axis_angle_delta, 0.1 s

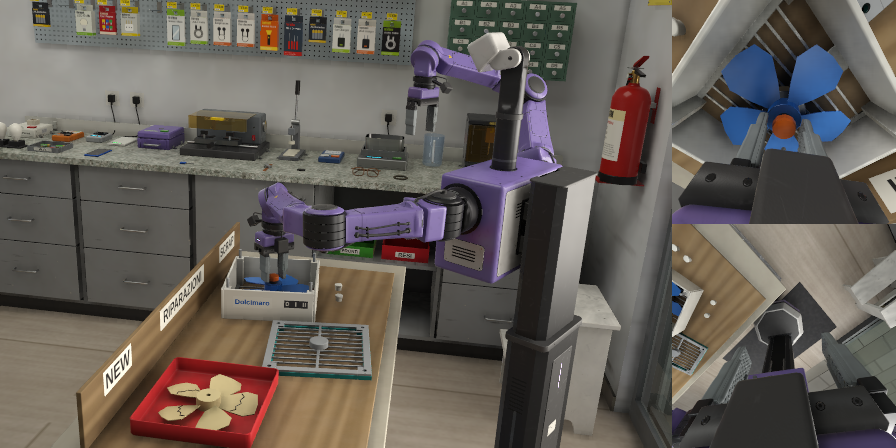R 408 -119 450, 0 0 -100, 0 -100 0, 94. L 506 379 90, 0 0 -100, 23 97 0, 41. Base. Camera -708 1564 787, 62 -73 -31, -75 -66 5

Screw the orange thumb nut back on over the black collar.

right rotation: 0.75 -0.62 -0.21 0.1
left position: 0.0 0.0 0.0; rotation: 0.00 0.00 1.00 31.5
base: 0.0 0.0 0.0
